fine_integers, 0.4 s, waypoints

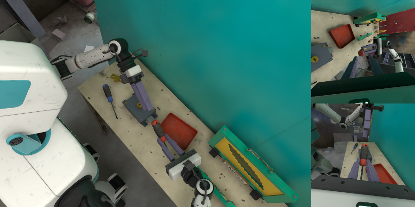R 387 -208 147, 22 89 -39, 96 -27 -6, 25. L 421 -80 223, -22 -83 -52, -7 -51 85, 44. Base. Camera 158 -332 1049, 33 26 -91, 69 -72 4
38690,-20808,14658,-17423,-12765,-10957,2526,42092,-8047,22300,21094,-2067,-1910,4397,0,0,0

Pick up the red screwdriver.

39555,-17873,16918,-16232,-12460,-11420,0,42154,-8045,22331,21085,-2055,-1845,4397,-1,-2,-1
